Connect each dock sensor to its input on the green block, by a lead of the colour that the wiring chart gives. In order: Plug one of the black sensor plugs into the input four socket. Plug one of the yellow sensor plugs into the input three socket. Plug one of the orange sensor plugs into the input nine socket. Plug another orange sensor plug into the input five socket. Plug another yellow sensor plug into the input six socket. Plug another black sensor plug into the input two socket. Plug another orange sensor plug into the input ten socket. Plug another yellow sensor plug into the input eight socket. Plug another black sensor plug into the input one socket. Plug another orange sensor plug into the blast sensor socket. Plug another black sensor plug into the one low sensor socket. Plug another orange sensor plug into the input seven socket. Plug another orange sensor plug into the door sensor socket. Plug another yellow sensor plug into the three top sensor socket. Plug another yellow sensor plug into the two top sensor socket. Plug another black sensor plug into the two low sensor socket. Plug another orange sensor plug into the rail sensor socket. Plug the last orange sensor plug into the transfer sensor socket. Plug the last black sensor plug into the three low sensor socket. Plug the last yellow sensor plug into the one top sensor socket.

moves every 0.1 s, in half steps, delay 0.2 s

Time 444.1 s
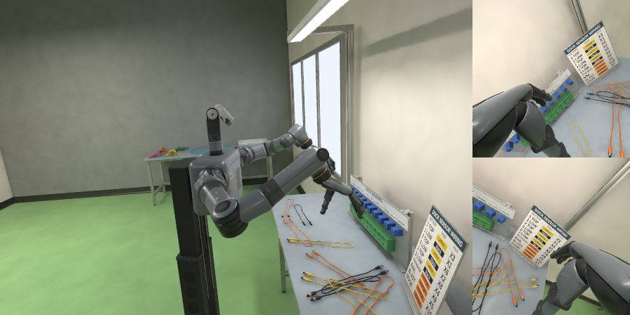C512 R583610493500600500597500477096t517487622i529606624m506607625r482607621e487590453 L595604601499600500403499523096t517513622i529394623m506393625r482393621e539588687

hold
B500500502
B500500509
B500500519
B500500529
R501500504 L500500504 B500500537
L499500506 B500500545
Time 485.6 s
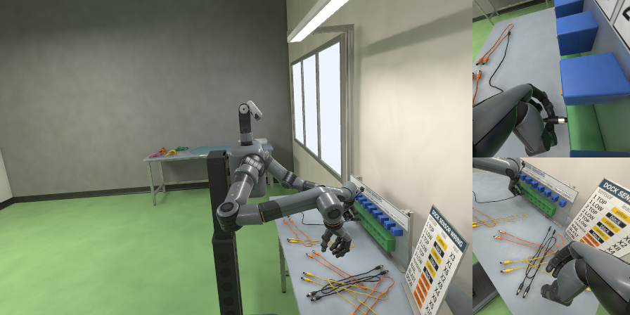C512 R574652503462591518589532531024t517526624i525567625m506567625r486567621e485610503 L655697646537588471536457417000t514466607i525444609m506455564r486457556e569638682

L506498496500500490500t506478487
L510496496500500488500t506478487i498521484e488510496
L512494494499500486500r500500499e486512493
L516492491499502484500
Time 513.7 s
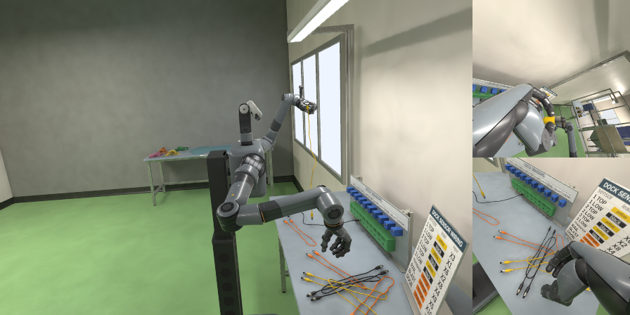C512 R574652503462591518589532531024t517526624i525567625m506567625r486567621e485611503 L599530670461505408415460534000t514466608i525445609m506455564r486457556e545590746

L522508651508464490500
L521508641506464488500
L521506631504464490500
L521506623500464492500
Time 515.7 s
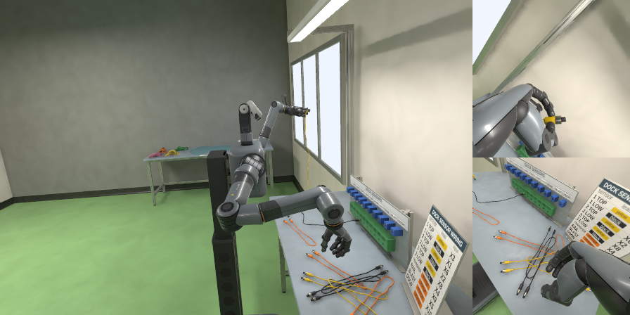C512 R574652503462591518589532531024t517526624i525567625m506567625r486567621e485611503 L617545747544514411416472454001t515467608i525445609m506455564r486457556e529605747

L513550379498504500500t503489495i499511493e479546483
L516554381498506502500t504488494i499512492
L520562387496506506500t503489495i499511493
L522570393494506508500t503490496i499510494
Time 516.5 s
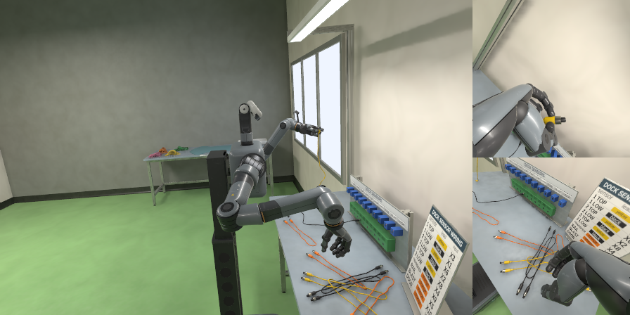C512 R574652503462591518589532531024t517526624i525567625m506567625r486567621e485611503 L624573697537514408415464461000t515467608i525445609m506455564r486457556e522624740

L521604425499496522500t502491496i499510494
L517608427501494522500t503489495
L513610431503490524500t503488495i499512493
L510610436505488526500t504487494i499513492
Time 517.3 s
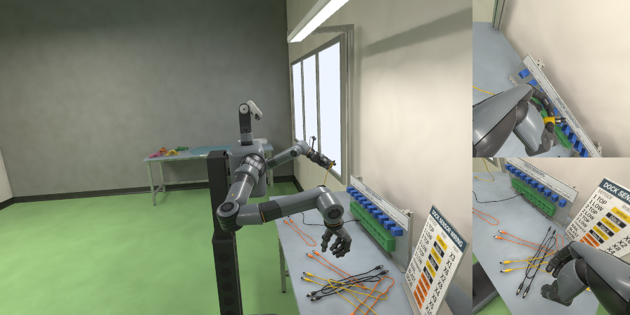C512 R574652503462591518589532531024t517526624i525567625m506567625r486567621e485611503 L631619665539527412436439453000t515466608i525445609m506455564r486457556e525629737

L491622474515474539500e537522471
L491622478520472541500e545522466
L493624484524470541500e550526456
L502624490526470541500e556526448
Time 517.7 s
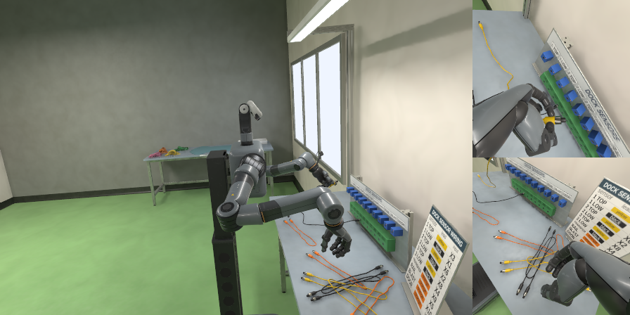C512 R574652503462591518589532531024t517526624i525567625m506567625r486567621e485610503 L630647658544546423463431438000t515466608i525445609m506455564r486457556e531635730

L518622493527468539500e566524438
L534618497529468535500e573518427
L550604500527470529500e575510423
L560584502521474523500e573500423
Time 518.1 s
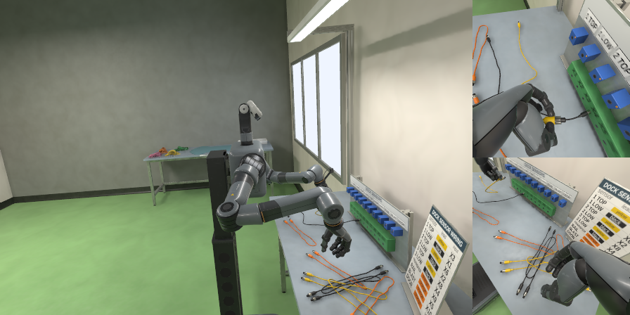C512 R574652503462591518589532531024t517526624i525567625m506567625r486567621e485610503 L631675656542571444500438421000t515466608i525445609m506455564r486457556e543640719

L560558502515482515500e562492436
L556536502508488508500e548486450
L546520500504494502500e535486467
L534508501
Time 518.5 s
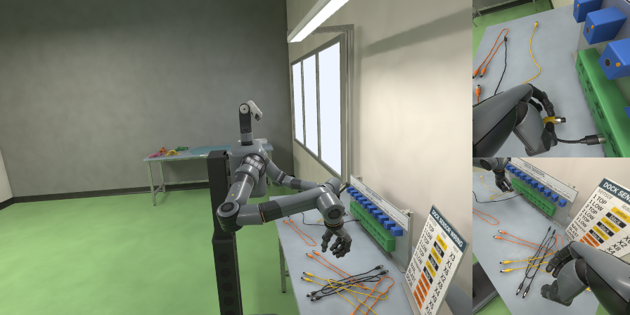C512 R574652503462591518589532531024t517526624i525567625m506567625r486567621e485611503 L642694657537586465525454415000t515466608i525445609m506455564r486457556e559641703

L518502501500498498500
Lt504489495i499511493
L500500500t503493497i499507495
L500500502t503494498i499506496
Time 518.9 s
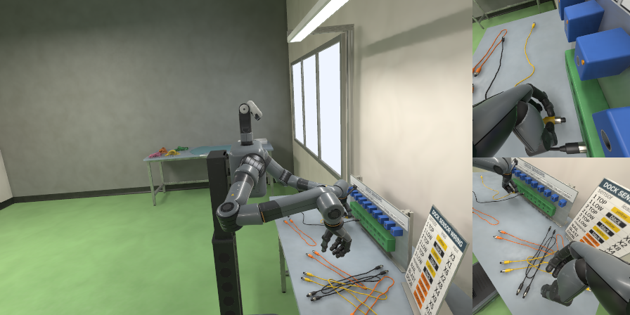C512 R574652503462591518589532531024t517526624i525567625m506567625r486567621e485611503 L650697657537587468529456415000t515466608i525445609m506455564r486457556e564638698

L502500502
L508500502500496500500
L514502501500492500500
L518502501500492498500
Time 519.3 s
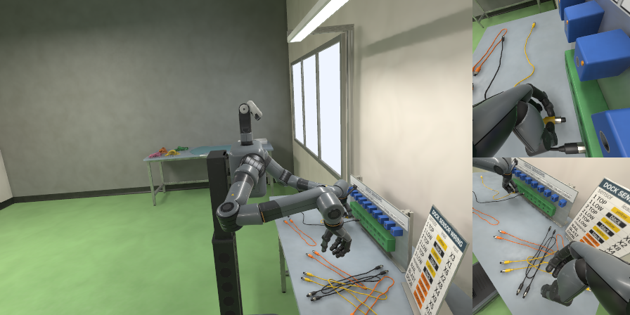C512 R574652503462591518589532531024t517526624i525567625m506567625r486567621e485610503 L650697657537587468529456415000t515467608i525444609m506455564r486457556e564638698

L518500501500492498500e505502480
L516500501e503504478
L514500499e503502480
L514500499
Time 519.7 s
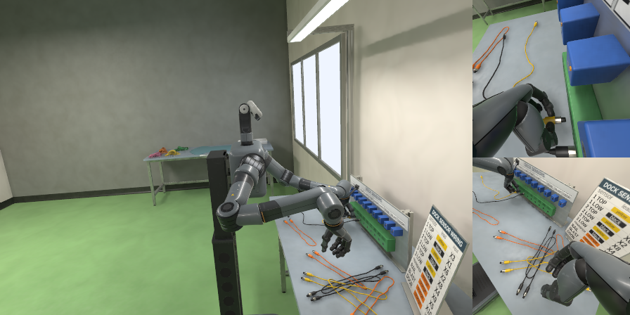C512 R574652503462591518589532531024t517526624i525567625m506567625r486567621e485611503 L654698658540587470533456417000t515467608i525445609m506455564r486457556e566638694

L514500501
Lt503493497i499507496
Lt504492497i500508495
Lt504491496i499510494
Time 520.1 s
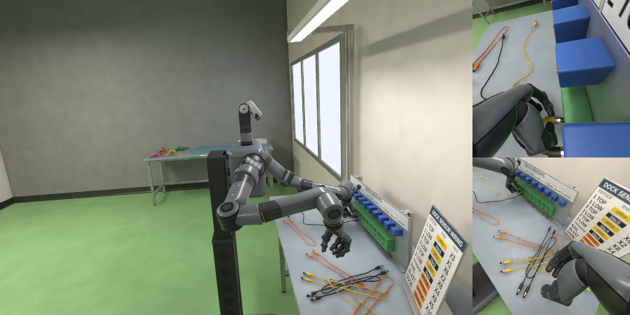C512 R574652503462591518589532531024t517526624i525567625m506567625r486567621e485610503 L657698658540587470534456417000t515467608i525444609m506455564r486457556e567638691

Lt504490495
Lt504488495i499512493
Lt505487494i499513492
hold
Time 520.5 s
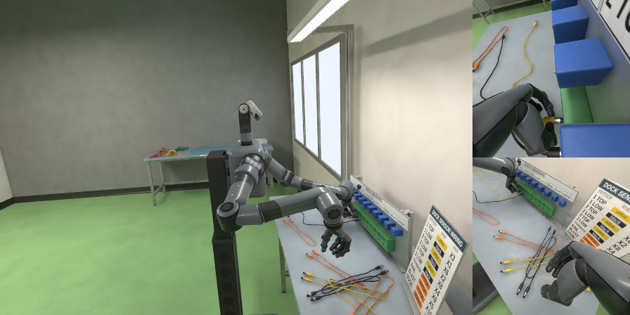C512 R574652503462591518589532531024t517526624i525567625m506567625r486567621e485610503 L657698658540587470534456417000t514466608i525445609m506455564r486457556e567638691

hold
hold
hold
hold
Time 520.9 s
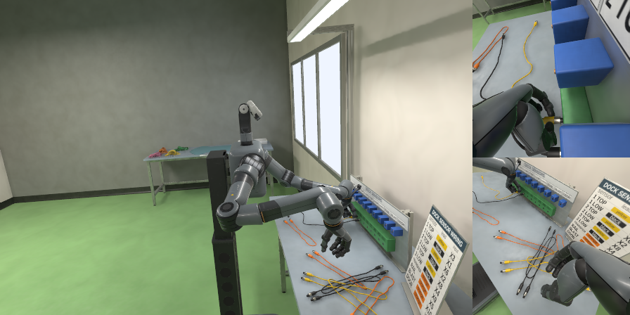C512 R574652503462591518589532531024t517526624i525567625m506567625r486567621e485610503 L657698658540587470534456417000t514466607i525445609m506455564r486457556e567638691

hold
hold
hold
hold
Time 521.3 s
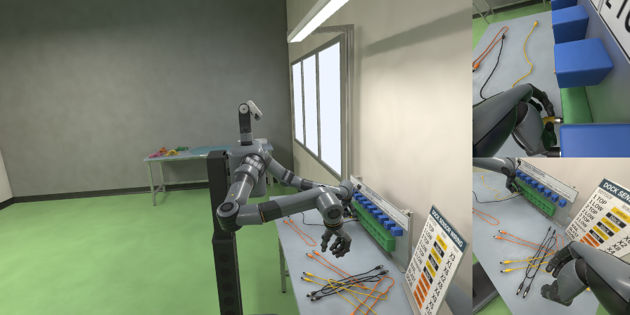C512 R574652503462591518589532531024t517526624i525567625m506567625r486567621e485610503 L657698658540587470534456417000t514466607i525445609m506455564r486457556e567638691

hold
hold
hold
hold
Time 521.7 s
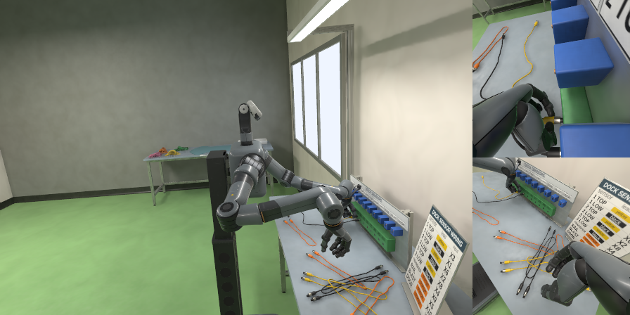C512 R574652503462591518589532531024t517526624i525567625m506567625r486567621e485610503 L657698658540587470534456417000t514466607i525445609m506455564r486457556e567638691

hold
hold
hold
L506496498500500494500
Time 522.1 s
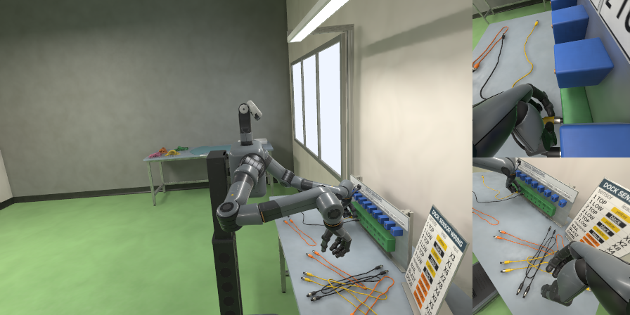C512 R574652503462591518589532531024t517526624i525567625m506567625r486567621e485610503 L657698658540587470534456417000t514466607i525445609m506455564r486457556e567638691

L506492498500500488500t507482490i499518487r500500501e486512503
L508490496499500486500t507479488i498521484e484516499
L512490494499500486500t507478487e486512495
L516490493499500482500t507478487i498522484e488510494
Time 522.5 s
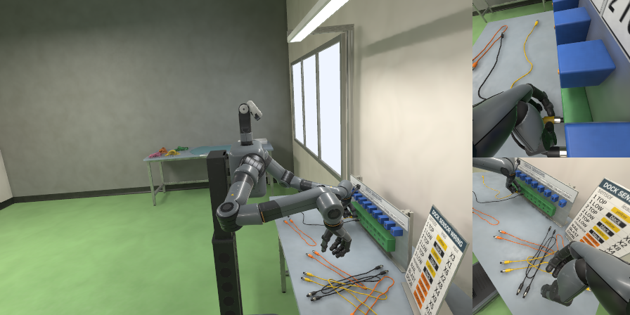C512 R574652503462591518589532531024t517526624i525567625m506567625r486567621e485611503 L657698658543585470532455417000t514466607i525444609m506455564r486457556e566639691

L520490491499500480500r500500499e488510494
R500502498 L520488491e494508490
L520488491t509479487i498524482e501502486
R502502498 L520488489
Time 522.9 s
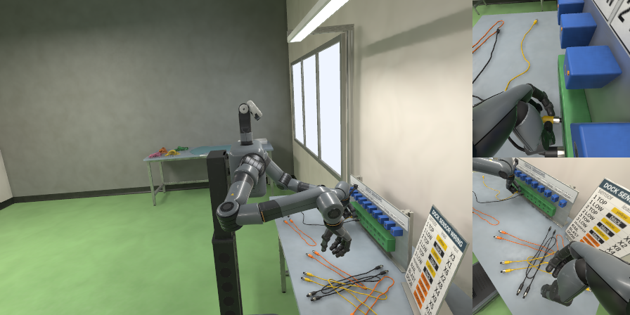C512 R574652503462591518589532531024t517526624i525567625m506567625r486567621e485610503 L658698658552580471528451417000t512464607i525444610m506455564r486457557e562642690

hold
hold
hold
hold
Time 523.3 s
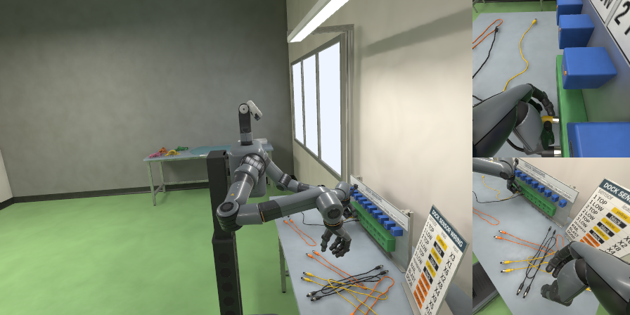C512 R574652503462591518589532531024t517526624i525567625m506567625r486567621e485611503 L659697657553580471528451417000t511463607i525443611m506455564r486457556e562643689

L506494496t509481489i498522484m500500501r500500501
L502500500t507492496i499510491m500501505r500502504e488508498
L502500500t505505500i501496497m500502508r500502508e490508496
R502500500 L498498502t504510502i501490499m500500506r500500507e492506498
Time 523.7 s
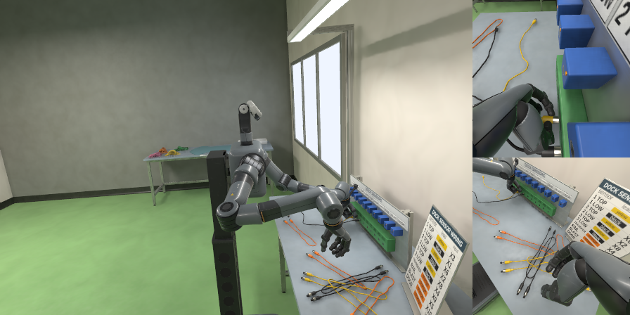C512 R574652503462591518589532531024t517526624i525567625m506567625r486567621e485611503 L659697657553579471527451417000t511463607i525444611m506455564r486457556e561643689

L488492504t504511502i501490499m500500506r500500507e482512501
L474486507t502507500r500500506e468522497
L464472507500504498500t501502499i500499500m500500503r500501503e460526500
L458464506500508500500r500501500
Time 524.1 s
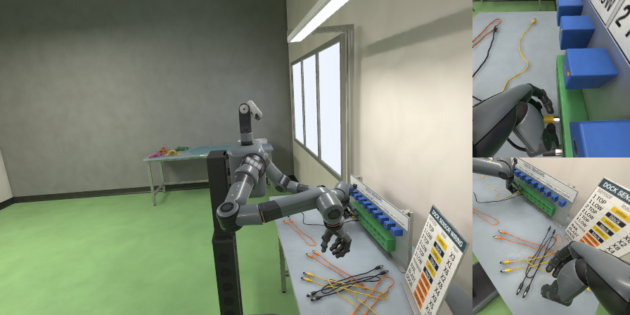C512 R574652502462591518590532531024t517526624i525567625m506567625r486567621e485610503 L658697657554579470526451417010t516472608i526435609m506456572r487459565e559645688

R500500500 L462472503502522500500
R500500500 L470486501504538500500r500500499
R500500500 L470494503504550502500
L464494505504558502500e466496563
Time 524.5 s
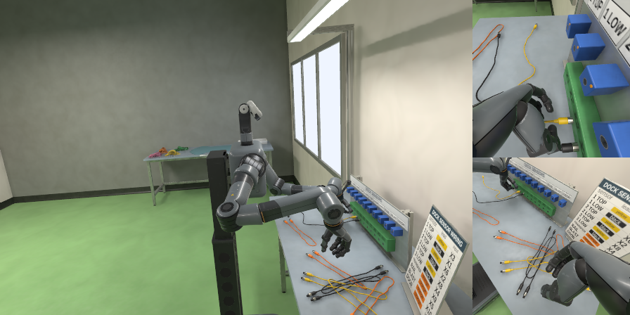C512 R574652503462591518589532531024t517526624i525567625m506567625r486567621e485611503 L650690659551579466519451415012t517474608i526434609m506456575r487460567e551649691

L460494506504562500500e465490569
L460496505504564498500e466486567
L460498507504564498500
L462498511504564500500
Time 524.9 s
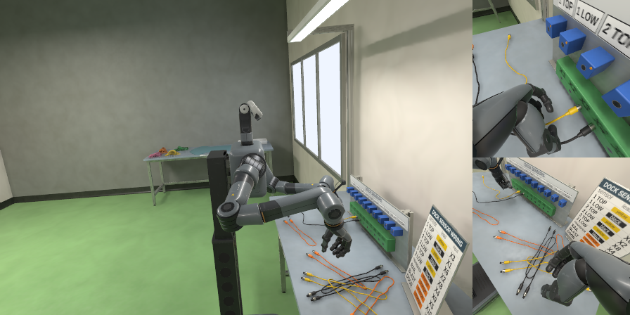C512 R574652503461591518589532531024t517526624i525567625m506567625r486567621e485610503 L642689659533580451483454413012t517474607i526434609m506456575r487460567e543649704

L464498511504564498500
L462498513504564498500
L460500513504562498500e482462559
L462498511502562496500e488456556
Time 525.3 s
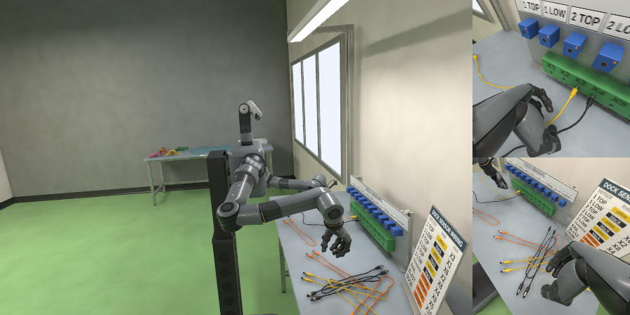C512 R574652503461591518589532531024t517526624i525567625m506567625r486567621e485611503 L633689660508582443443457430012t517474607i526434609m506456575r487460567e537644717

L462500511502564496500e492456548
L462500511502564498500
L462500513502564498500
L464498511500564496500
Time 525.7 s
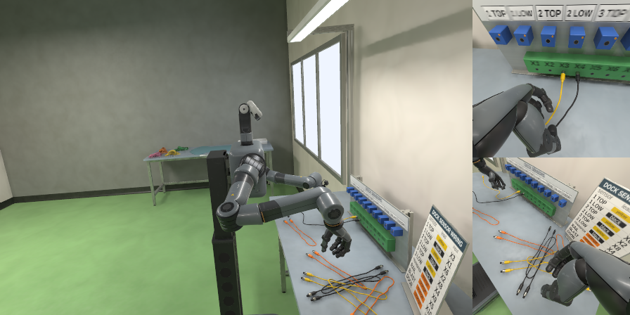C512 R574652503462591518589532531024t517526624i525567625m506567625r486567621e485610503 L623689663484583447416460463012t517474607i526434609m506456575r487460567e534636729

L462498511500564496500
L462498513500564496500
L462500513500564496500
L460500511500564496500
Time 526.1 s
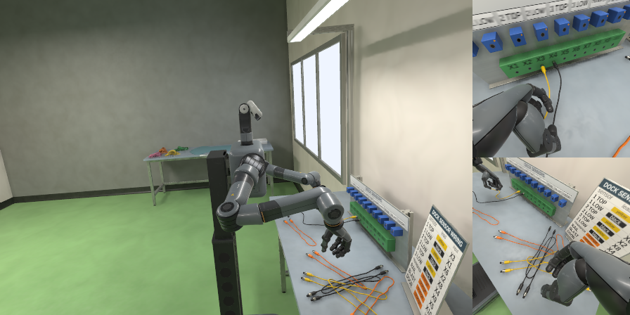C512 R574652503462591518589532531024t517526624i525567625m506567625r486567621e485610503 L614689666463584461407463507012t517474607i526434609m506456575r487460567e534627736

L460500511498564496500
L460500511498564498500
L460500511498562498500
L460500511498564498500
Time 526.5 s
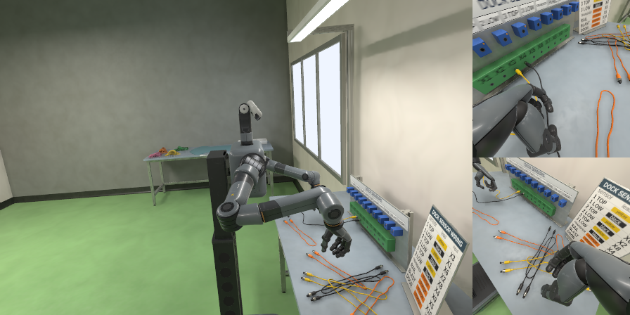C512 R574652503462591518589532531024t517526624i525567625m506567625r486567621e485610503 L605689669452586481420466550012t517474607i526434609m506456575r487460567e536620739

L458502512498564498500
L458502512496564498500
L456502512496564500500
L458502512498564500500
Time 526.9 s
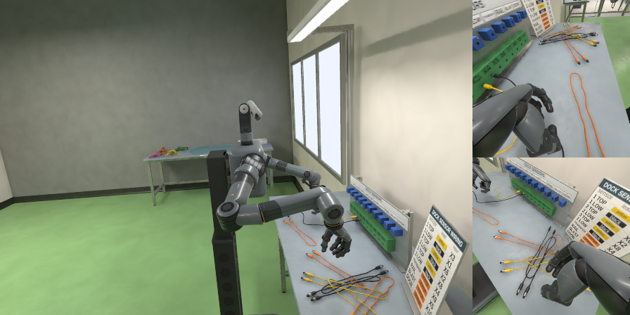C512 R574652503462591518589532531024t517526624i525567625m506567625r486567621e485610503 L596689673450587503451469582012t517474607i526434609m506456575r487460567e539618740

L458504512496564500500
L456506510496564500500
L456506512496562500500
L456508514498562502500
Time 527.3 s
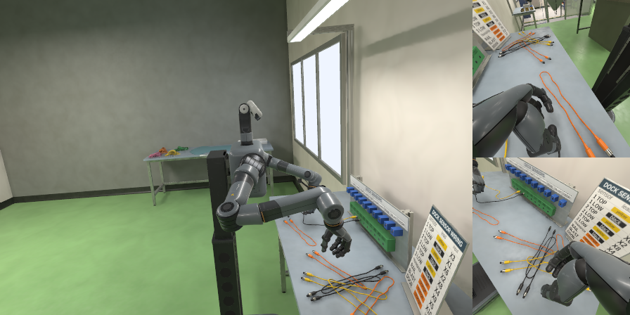C512 R574652503462591518589532531024t517526624i525567625m506567625r486567621e485610503 L587690676457587523495472596012t517474607i526434609m506456575r487460567e541617739

L456510514498564502500
L458514512496564502500
L460520509496564502500e518498493
L464524509498562504500
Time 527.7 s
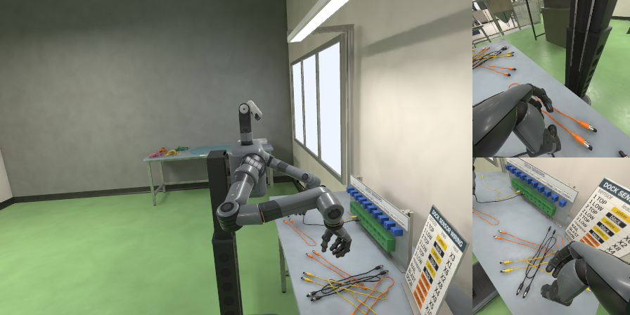C512 R574652503462591518589532531024t517526624i525567625m506567625r486567621e485610503 L578691679471588538540475588012t517474607i526434609m506456575r487460567e543618738

L472528509500558504500
L478530505500550502500
L482534505498540502500
L486534505498528502500
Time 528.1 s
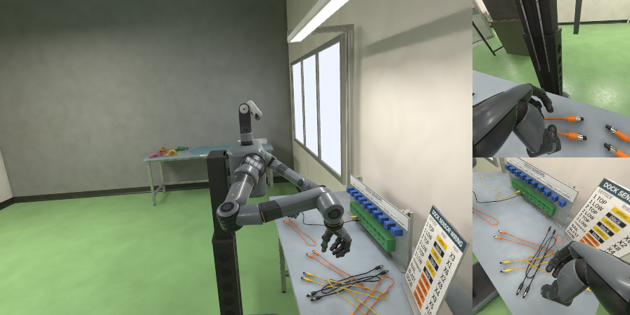C512 R574652503462591518589532531024t517526624i525567625m506567625r486567621e485610503 L571696682489589545577479561012t517474607i526434609m506456575r487460567e546619736

L492522502500514502500
hold
L500500500
hold
